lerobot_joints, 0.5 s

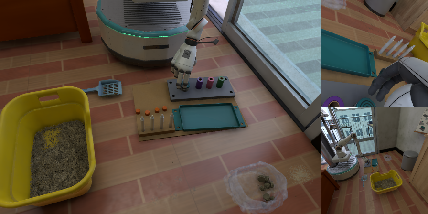R joints -31 61 121 72 -44 13, 491 133 80, 0 -1 -100, 86 -51 0, 57, tips 22 27 177, 34 105 178, 9 104 177, -14 59 81, -32 58 74. Torso joints 24. Base. Camera 1289 -137 895, -61 11 -78, 13 99 4
{"j1.pos": -31.1, "j2.pos": 60.7, "j3.pos": 120.7, "j4.pos": 72.2, "j5.pos": -43.9, "j6.pos": 12.7, "grip.pos": 41, "thumb_x.pos": 22.1, "thumb_y.pos": 26.9, "thumb_z.pos": 176.6, "index_x.pos": 34.3, "index_y.pos": 105.3, "index_z.pos": 177.9, "middle_x.pos": 8.6, "middle_y.pos": 104.0, "middle_z.pos": 177.3, "ring_x.pos": -13.9, "ring_y.pos": 59.1, "ring_z.pos": 81.4, "little_x.pos": -31.7, "little_y.pos": 58.5, "little_z.pos": 73.6, "t1.pos": 23.7, "forward.pos": 0.0, "left.pos": 0.0, "turn_left.pos": 0.0}

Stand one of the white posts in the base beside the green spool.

{"j1.pos": -27.6, "j2.pos": 58.5, "j3.pos": 121.8, "j4.pos": 65.9, "j5.pos": -41.3, "j6.pos": 14.5, "grip.pos": 27, "thumb_x.pos": 21.6, "thumb_y.pos": 39.7, "thumb_z.pos": 176.6, "index_x.pos": 33.6, "index_y.pos": 94.2, "index_z.pos": 177.9, "middle_x.pos": 8.7, "middle_y.pos": 95.2, "middle_z.pos": 177.3, "ring_x.pos": -13.9, "ring_y.pos": 57.3, "ring_z.pos": 94.3, "little_x.pos": -29.4, "little_y.pos": 55.6, "little_z.pos": 85.1, "t1.pos": 23.7, "forward.pos": 0.1, "left.pos": 0.1, "turn_left.pos": 0.0}
